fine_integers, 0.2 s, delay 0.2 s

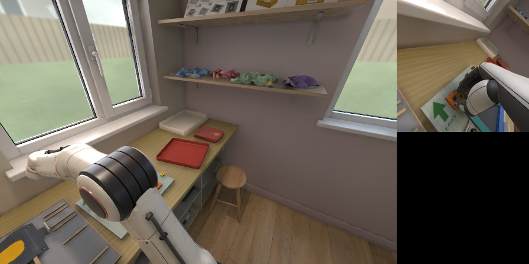R 705 98 865, -2 -1 -100, 59 -81 0, 16, tips 22 47 176, 34 84 177, 9 84 177, -14 59 81, -31 59 73. Base. Camera 8 96 1452, 64 -59 -49, -68 -73 0
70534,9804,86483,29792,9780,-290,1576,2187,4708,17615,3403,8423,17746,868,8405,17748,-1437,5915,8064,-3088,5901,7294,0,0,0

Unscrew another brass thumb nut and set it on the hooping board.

70430,9882,86584,25280,18691,-37,111,2228,6174,17216,3228,7722,17548,841,7732,17479,-1454,6040,8014,-3011,5875,7316,-6,12,2
